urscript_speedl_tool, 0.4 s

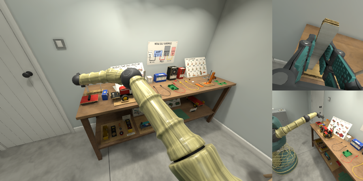R -516 406 840, -29 50 81, 94 1 33, 19. Base. Head -19 30. Camera 550, 0 51 86, 100 0 0

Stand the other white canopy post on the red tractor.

speedl(in_tool([0.084, -0.002, -0.050, 0.00, 0.00, 0.00]), a=5)
rq_move(220)
set_base([0.000, 0.000, 0.000])
set_head([0.00, 0.00])
